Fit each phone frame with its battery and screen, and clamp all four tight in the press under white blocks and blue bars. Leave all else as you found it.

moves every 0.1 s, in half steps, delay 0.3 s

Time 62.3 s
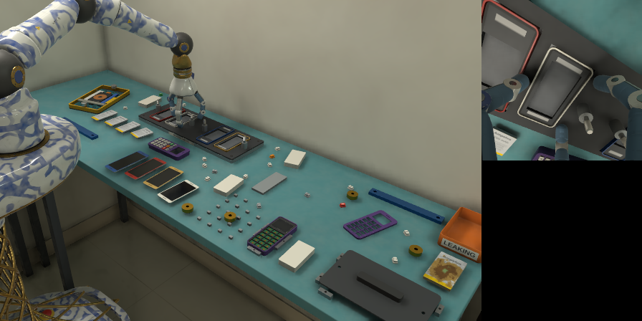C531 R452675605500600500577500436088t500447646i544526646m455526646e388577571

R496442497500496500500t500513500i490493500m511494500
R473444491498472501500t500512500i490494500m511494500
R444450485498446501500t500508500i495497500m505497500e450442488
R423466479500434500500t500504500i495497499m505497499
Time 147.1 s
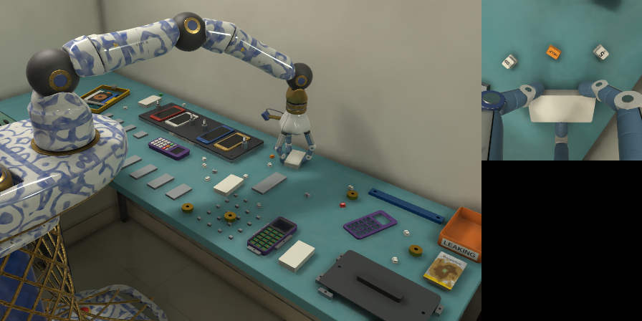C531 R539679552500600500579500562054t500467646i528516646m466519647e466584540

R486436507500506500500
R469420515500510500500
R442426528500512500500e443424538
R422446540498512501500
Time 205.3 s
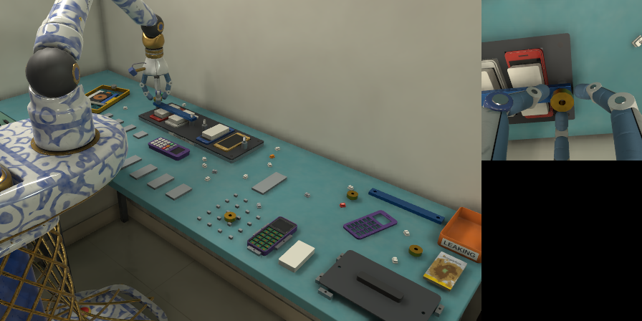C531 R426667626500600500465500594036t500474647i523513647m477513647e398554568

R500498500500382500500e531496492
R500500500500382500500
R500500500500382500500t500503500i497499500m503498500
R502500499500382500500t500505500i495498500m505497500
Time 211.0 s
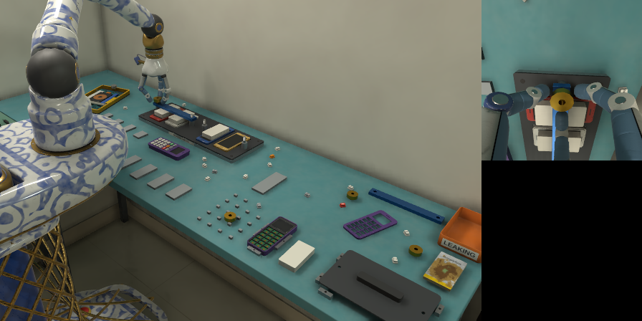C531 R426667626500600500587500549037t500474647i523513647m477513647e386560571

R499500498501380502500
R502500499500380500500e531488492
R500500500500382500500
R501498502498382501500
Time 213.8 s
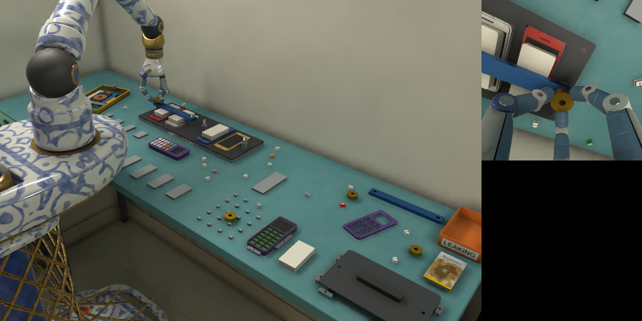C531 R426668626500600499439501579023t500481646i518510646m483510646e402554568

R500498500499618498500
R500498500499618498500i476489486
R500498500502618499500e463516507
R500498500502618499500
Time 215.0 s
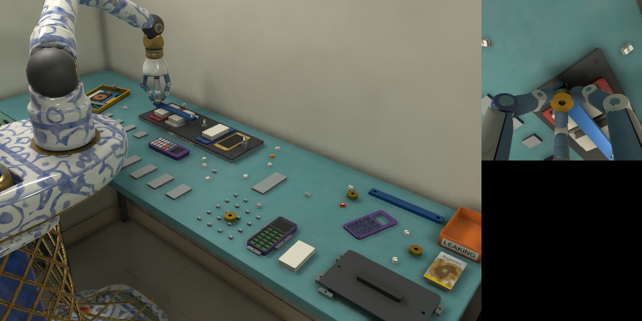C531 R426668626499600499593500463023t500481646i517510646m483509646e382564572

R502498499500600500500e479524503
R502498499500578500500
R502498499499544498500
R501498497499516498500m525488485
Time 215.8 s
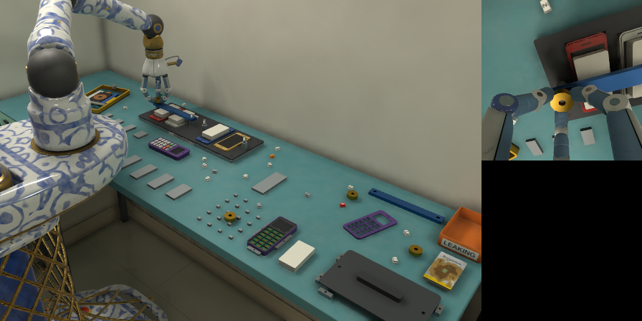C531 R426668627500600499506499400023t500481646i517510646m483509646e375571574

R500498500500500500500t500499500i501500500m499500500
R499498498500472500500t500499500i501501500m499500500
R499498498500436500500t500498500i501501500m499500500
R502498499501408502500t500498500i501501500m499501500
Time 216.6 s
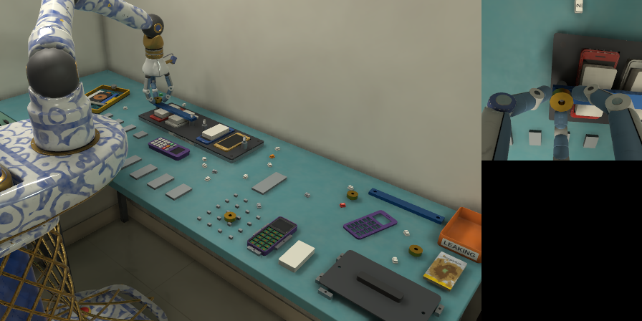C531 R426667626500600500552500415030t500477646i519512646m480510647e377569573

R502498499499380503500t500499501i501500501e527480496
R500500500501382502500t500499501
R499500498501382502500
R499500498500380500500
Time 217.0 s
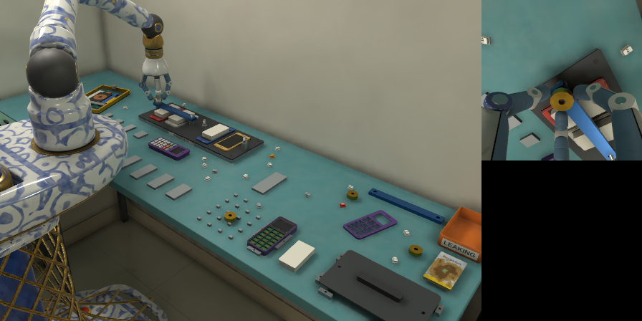C531 R426667626500600499600500497035t500475646i522513646m478512647e383563572

R500498500500380500500e526484494
R500498500500382500500
R500498500500382500500
R502500499498382501500
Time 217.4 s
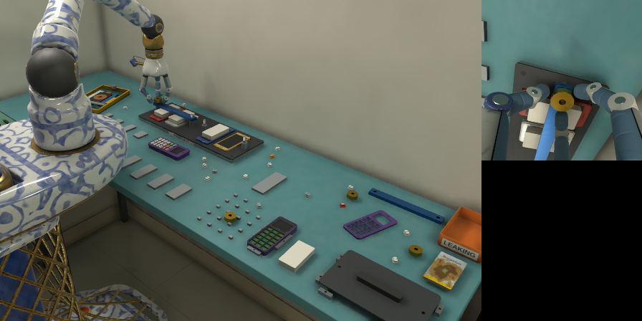C531 R426667626500600499567500575036t500474647i523513647m478512647e389559570

R500500500498380501500
R500500500499382503500e530490492
R500498500501382502500
R500498500500382500500
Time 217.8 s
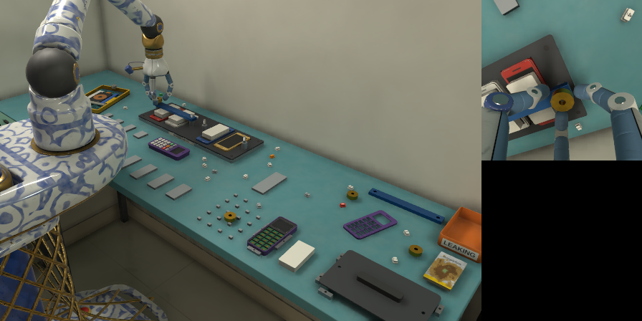C531 R426668626500600499485501599036t500474647i523513647m478512647e396555569

R500500500500380500500
R501500502500382500500
R501498502500382500500
R500498500498382501500e532498493
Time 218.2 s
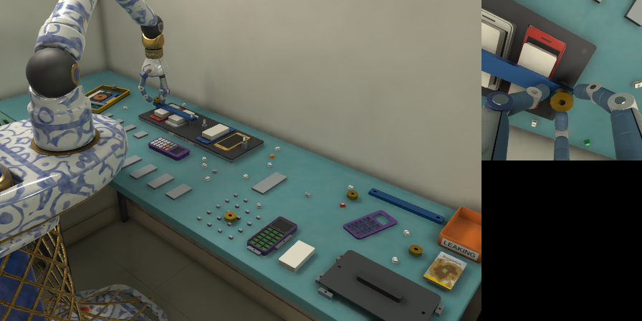C531 R426667626500600499421501561036t500474647i523513647m478512647e401554568

R500500500498382501500t500503500i497499500m503499500
R500502500501382502500t500505500i495497500m505498500
R500500500501386502500t500505500
R501498497500402500500t500505500i495497500m504497500e523500493
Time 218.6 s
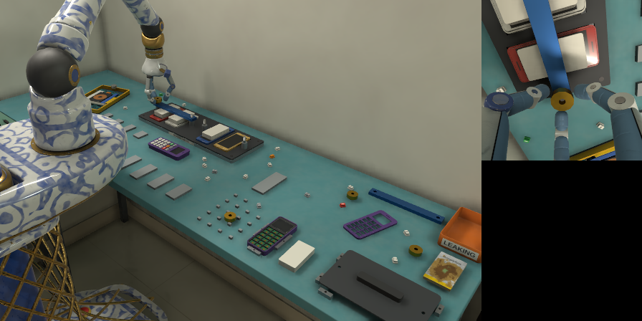C531 R426667626500600499405500468035t500475647i522513647m478512647e411553566

R500498500500424500500t500505500i499500500m500499500
R500500500500456500500t500509496i488492494m513494494
Rt500518490i477485485m524488485
Rt500525485i469480477m532483477
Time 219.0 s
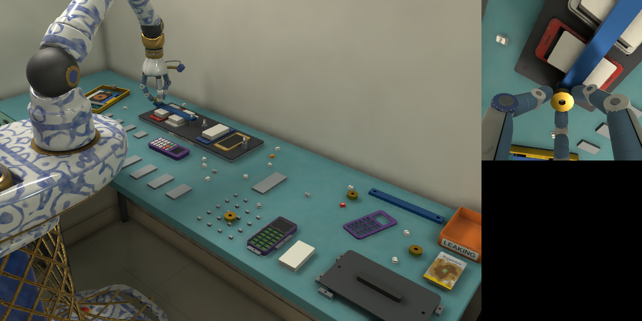C531 R426667626500600499445499417027t500479647i519511647m481510647e416553564

Rt500524486
Ri470482478m530484479
Rt500523487
R499496498
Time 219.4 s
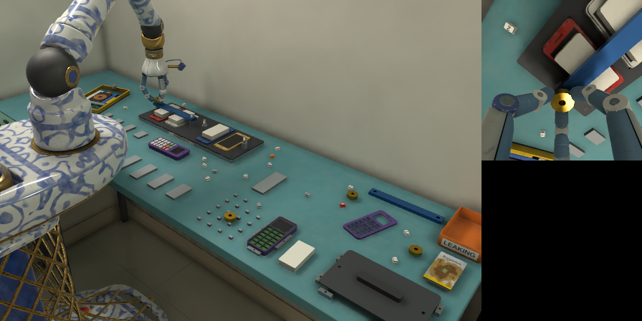C531 R426668626500600499456499410023t500481646i517510646m483510646e418553564

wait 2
R501496497500510500500
R501496497500528500500
R499496498500566500500
R499496498500602500500
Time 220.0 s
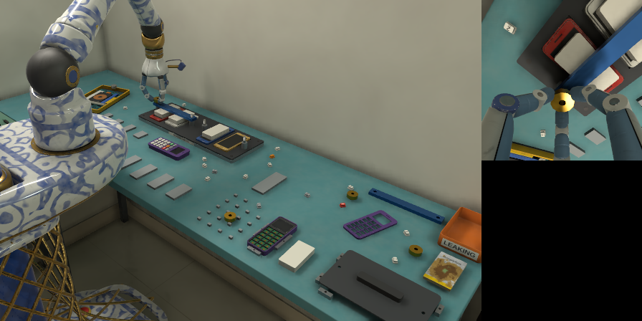C531 R426668626500600499453499412023t500481646i517510646m483510646e417553564

R501496497500620500500i468485479m528482480
R501496497500622500500e460498508
R499496498500622500500
R499496498499622498500
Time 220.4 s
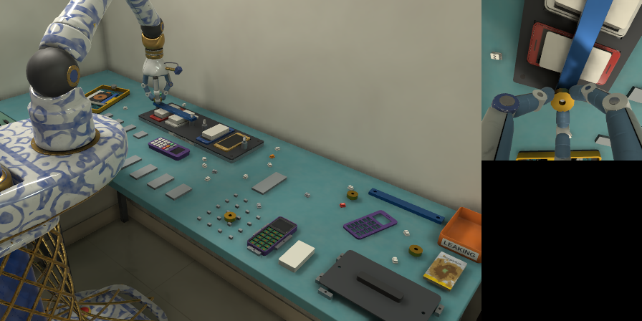C531 R426668626500600499410499457023t500481646i518509646m484511646e413553565

R499496498499624498500
R499496498500624500500
R499496498500622500500e460506508
R499496498500620500500
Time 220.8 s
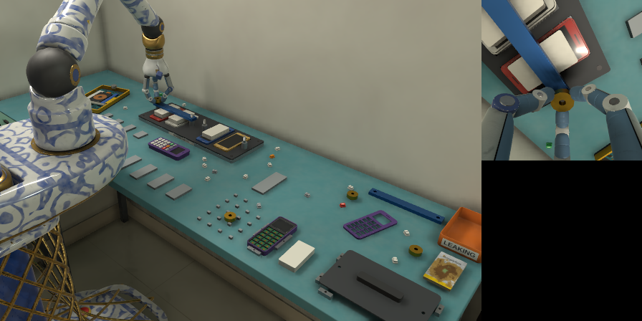C531 R426668626500600499406500533023t500481646i517510646m484510646e406553567

R497496499499620498500
R497496499499620498500
R499496498501614497500
R499496498502602499500e467512505
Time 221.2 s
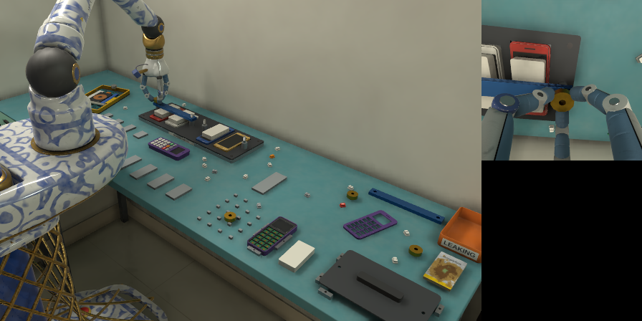C531 R426668626500600499477501597023t500482646i517510646m484510646e397555569

R500496500500590500500
R500496500500582500500
R500496500499574498500i468486478
R500496500499568498500
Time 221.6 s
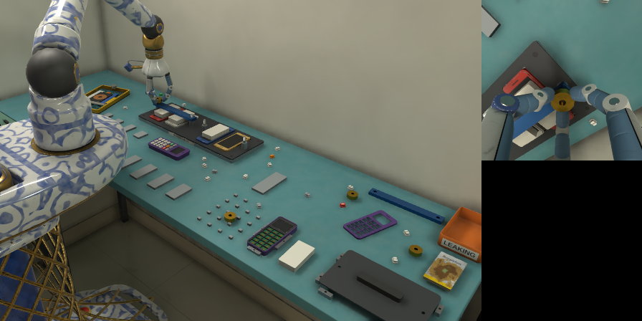C531 R426668626500600499551501586023t500482646i518509646m484511646e390558570

R500496500500560500500
R500496500502554499500
R500496500500550500500
R500496500500548500500m527480479
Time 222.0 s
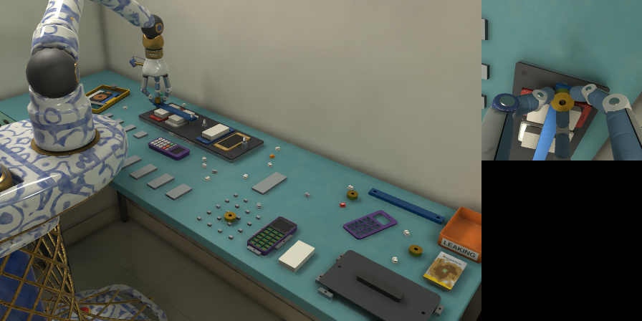C531 R426668626500600499586501551023t500482646i518509646m484511646e387560571

R500496500500548500500
R500496500499548498500i466489478m526478479e481510502
R500496500499546498500
R502496499500544500500
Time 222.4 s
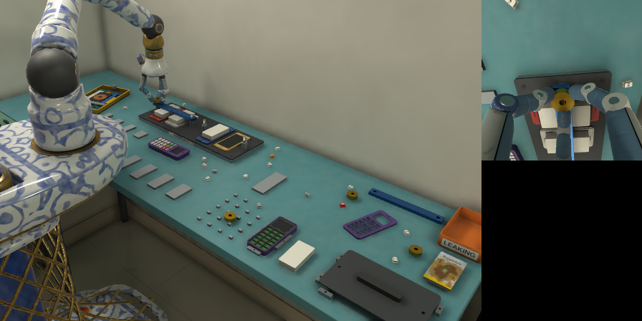C531 R426668626499600499598501521023t500482646i519508646m485512646e386561571

R502496499502536499500i465491478m524476479
R502496499500524500500
R502496499500518500500i463493478m523474480
R502496499500518500500i463494477m522473479
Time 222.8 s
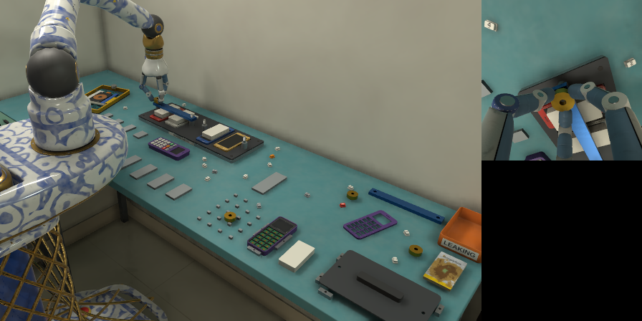C531 R426668626499600499599501490023t500482646i519506646m487514646e383563572

R502496499499518498500
R500500500500494500500t501523487i463495477m522472479
hold
Rt501522487i463495478m522471479
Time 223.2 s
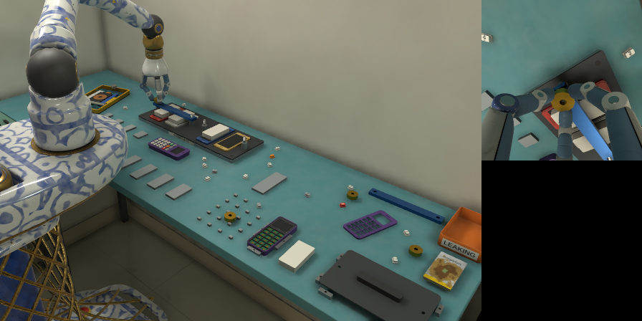C531 R426668626499600499597500477023t500482646i519506646m487514646e382564572

hold
Rt501523487i463496478m522471479
Rt501513494i478493489m513483490
Rt500501499i498499499m502498499
Rt500499500i501500500m499500500
Rt500499500i501502500m499500500
Rt500499500i500502500m498500500
Rt500498500i501502500m498500500
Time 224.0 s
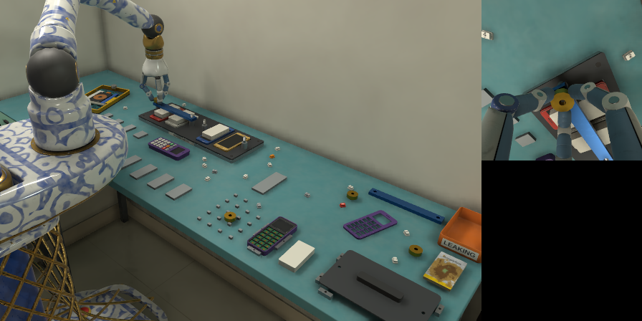C531 R426668626499600499598501481025t500480646i520507646m485514646e383563572

Rt500494500i503505500m493501500
Rt500494500i503505500m493500500
hold
Ri501502500m498499500
Ri500501500m499499500
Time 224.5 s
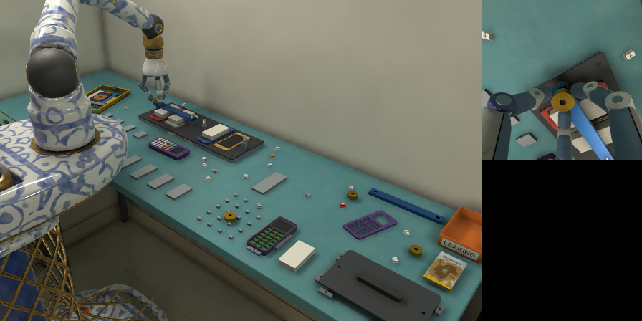C531 R426668626499600499598501481032t500477646i522510646m482515646e382564572

hold
R501488497t500501500i498499499m501499499
R504468494t500505499i493496498m507496498
R512456474500496500500t500501500i498499500m502499500
R528458438500492500500t500499501i501501501m499501501
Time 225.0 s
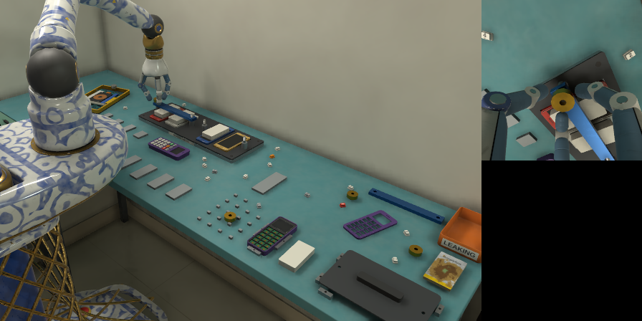C531 R426668626499600499598501481039t500473646i524514647m476514646e382564572

R541468409500490500500i503502501
R545482396500490500500e515444466
R548494393498490501500e521454470
R548498393497490499500m499500500e528458471
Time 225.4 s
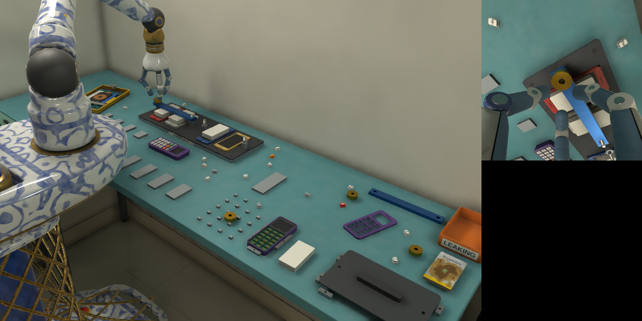C531 R429660620499600500599500483034t500474646i521512646m479512646e383556568

R549500390497490499500e534460470
R547500391498490501500e539462470
R548500393498490501500e543466470
R549498394499490498500e547470469
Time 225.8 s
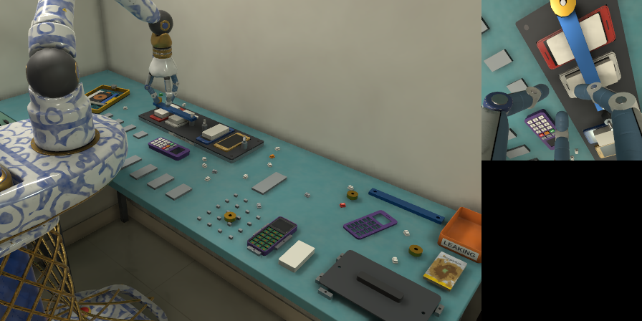C531 R440658595500600500600500492037t500473647i523513646m477513646e390542559

R549498394499490498500e549472468
R547500395498490501500e551476469
R549500394498490501500e553480468
R549500394499490498500e555484467
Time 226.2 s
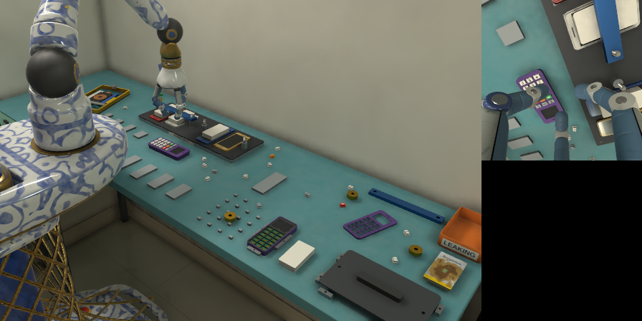C531 R449658575499600500600501498038t500473647i523513646m477513646e397536554

R546500393499490498500
R546500393498490501500
R549500394498488501500
R549498394499488498500
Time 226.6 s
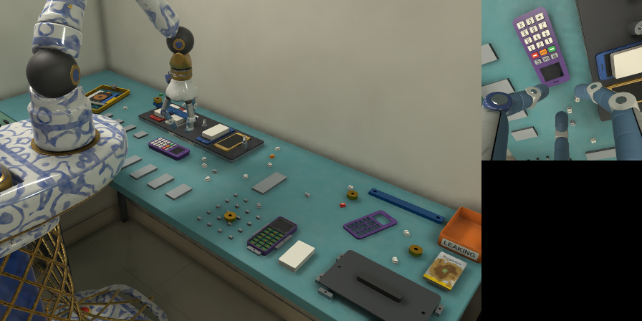C531 R459658552499600500600500506038t500473647i523513646m477513646e409532546

R546498393499490498500
R546500393498490501500e556506464
R549500394498490501500e557510466
R548500393497490499500e556510460
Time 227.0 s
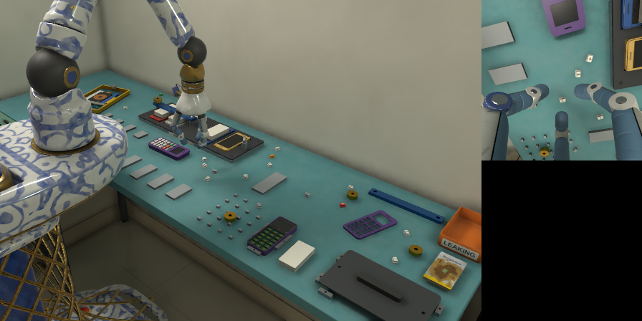C531 R469658530500600501599500514038t500473647i523513646m477513646e422529537

R546500393499490498500e556512455
R546500393500490500500
R549504394500490500500
R547514395499490498500
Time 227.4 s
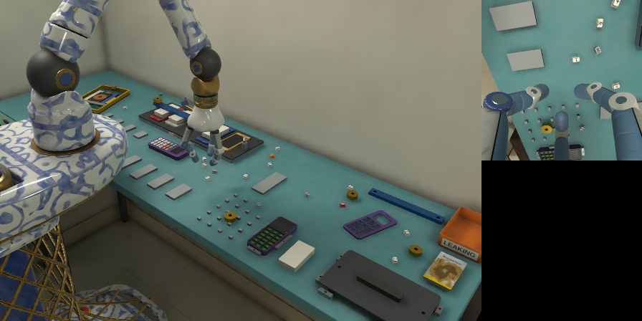C531 R480658507499600500598501521038t500473647i523513646m477513646e435531528

R540532408499490498500
R529556435497492499500
R518566463497494499500
R508558485499498498500
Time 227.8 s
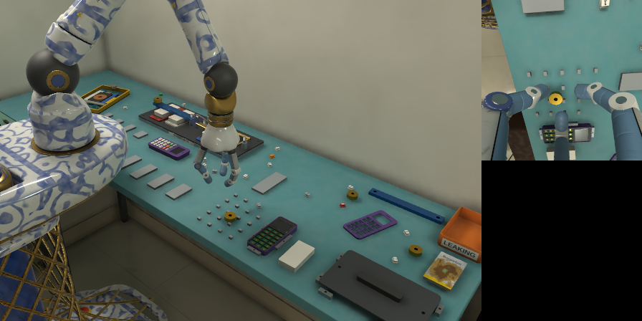C531 R490659485499600501596501529038t500473647i523513646m477513646e448535517

R503538496
hold
R498502501
R498500501
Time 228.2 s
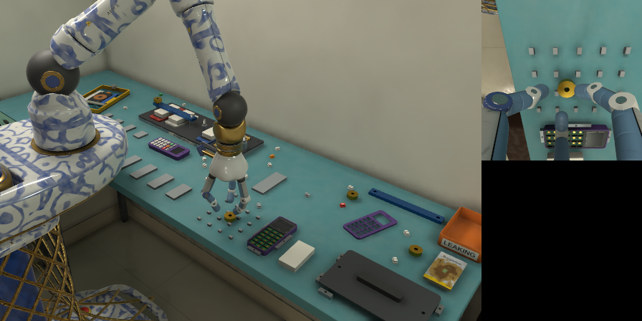C531 R494672475499600500594501533038t500473647i523513646m477513646e459544509

hold
R503504501
R506512504500498500500
R507518505e512516506
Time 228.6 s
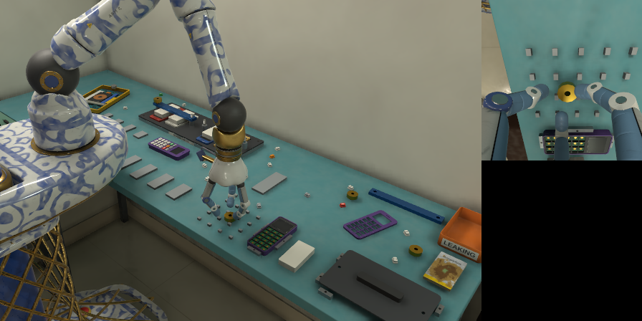C531 R494674475500600500594500533038t500473647i523513646m477513646e460545508

R506520504e511516504
R504516503e509512500
R505510502e505508497
R504506503e504504498
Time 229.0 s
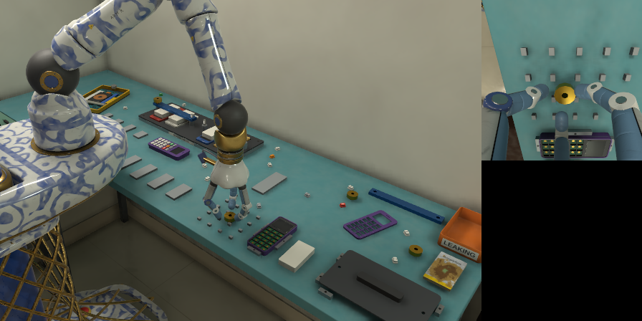C531 R495676475500600500594500534038t500473647i523513646m477513646e461547509

Re502502499
hold
hold
Rt500506500i496498500m504498500
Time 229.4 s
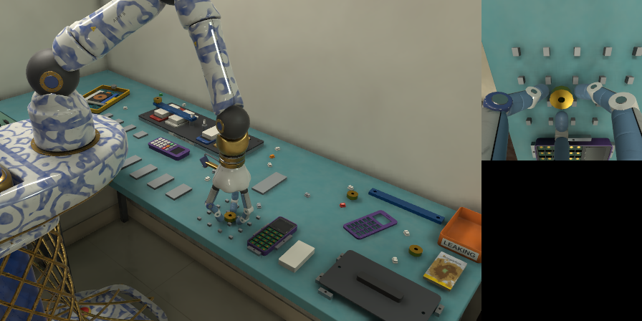C531 R496679476499600500594500534038t500473647i523513646m477513646e463549509

hold
Rt500506500i496498500m504498500
Rt500506500i496498500m504498500
Rt500501499i500499500m504498500
Rt500500499m504498500
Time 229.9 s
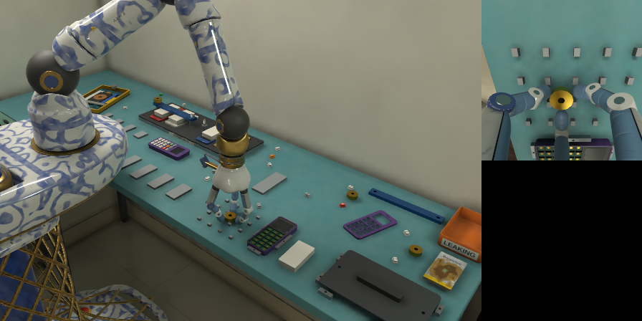C531 R496679476500600500594500534030t500478647i520512647m480512646e463549509

Rt500505498i496497498m502498499
Rt500510497i491495496m506496497
Rt500511497i489494496m507495496
Rt500509497
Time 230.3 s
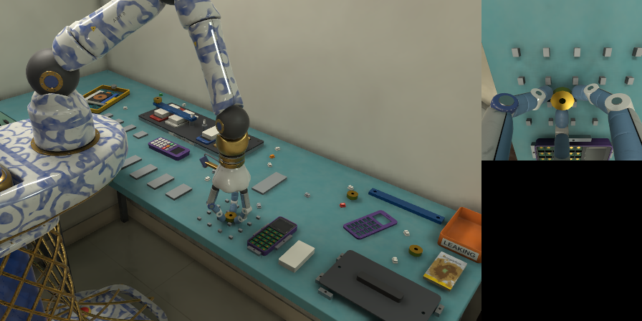C531 R496679476500600500594500534028t500478647i520512647m482510647e463549509

Ri490494496
Rt500509496m507496496
hold
Ri489493495m508496496
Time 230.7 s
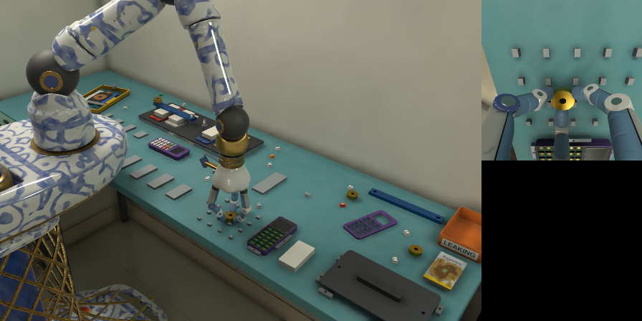C531 R496679476499600500594500534025t500480647i519511647m483510646e463549509

Rt500510496i488492494m509495496
hold
Ri489493495m508496496
R502496499t500509497i490493496m507496497
R502490499t500508497i491494496
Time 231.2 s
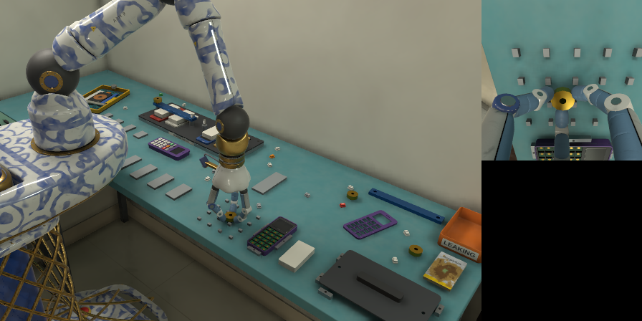C531 R496679476499600500594500534025t500480647i519511647m483510646e463549509

R500480500m506497498
R500466500i491494496
R498452501500496500500
R497438504500488500500t500507497i492494496
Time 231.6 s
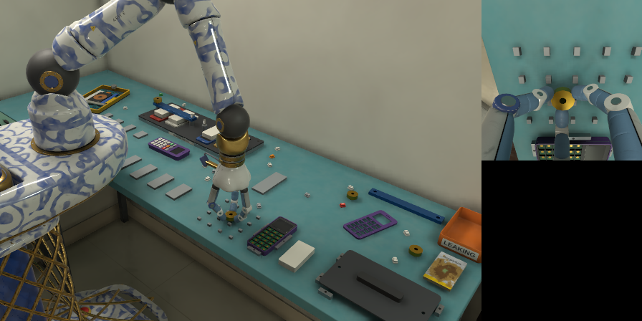C531 R496677476500600500594500534025t500480647i519512647m483510646e462548509

R494434520500472500500
R486440549500450500500e449454522
R477456573500434500500e447458528
R474474588501428502500
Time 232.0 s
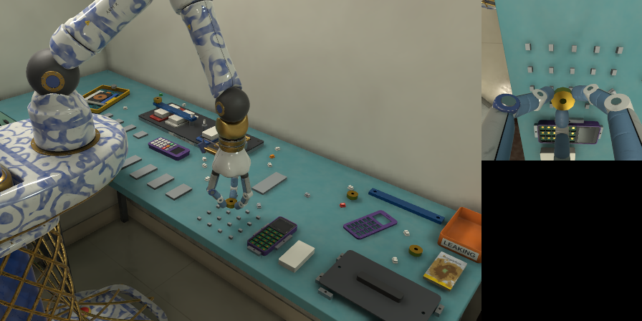C531 R495665478500600500590500543025t500481647i519512647m483510646e454540511

R474488593501426502500
R474496593500426500500
R472498593500428500500
R472500593500428500500
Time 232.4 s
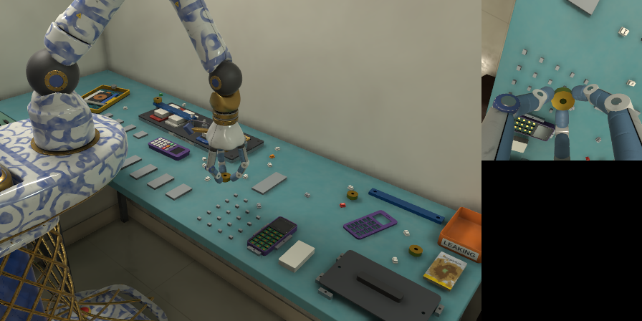C531 R491658492500600500563500577025t500481647i519512647m483511646e446533515

R472500593501428502500
R472498593501428502500
R473498595500428500500
R473500595500428500500
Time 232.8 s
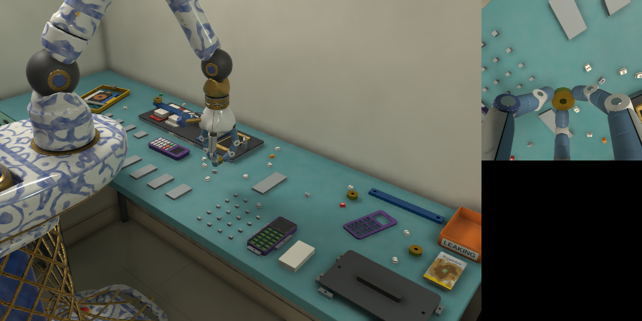C531 R484658515500600500508500600025t500481647i519512647m483511646e438529520

R472500593501428502500e480502527
R472498593503428501500e482502527
R472498593502428499500
R474498593500428500500
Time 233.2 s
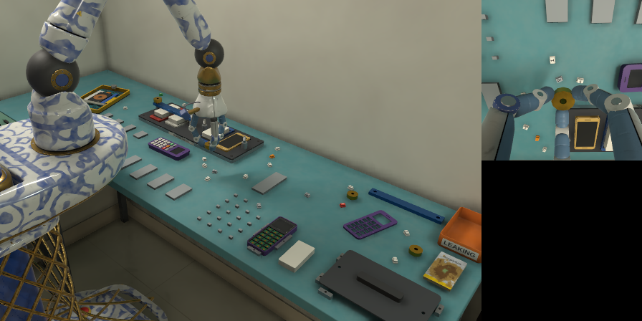C531 R479658532500600499462501592025t500481647i519512647m483511646e434528524

R472500593500428500500
R472500593500428500500
R472498593500428500500
R474498593503430501500
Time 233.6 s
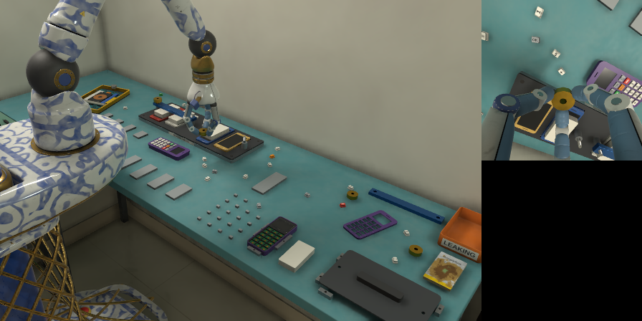C531 R472658555500600499416500554025t500481647i519512647m483511646e430530532

R471500592503430501500
R472500593502428499500
R472502593500428500500e498524537
R474506593500428500500
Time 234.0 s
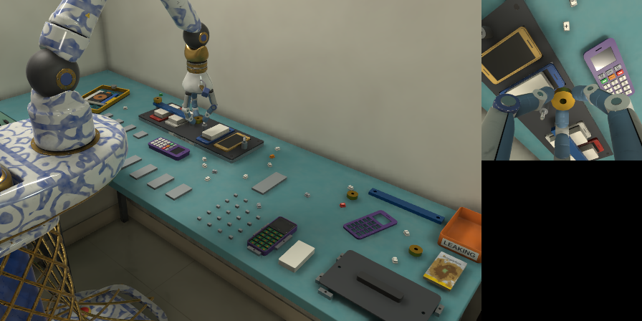C531 R467658572500600499401500511025t500481647i519512647m483511646e429532536

R475512583502434499500
R480520565502446499500
R487520542502462499500
R493512519503482501500
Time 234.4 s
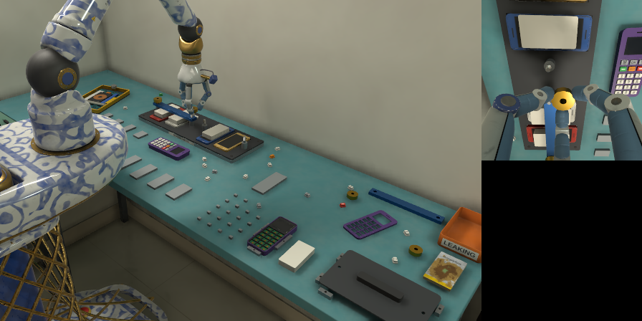C531 R460660594500600499412500453025t500481647i519512647m483511646e430539545

hold
R501498497500500500500
hold
hold
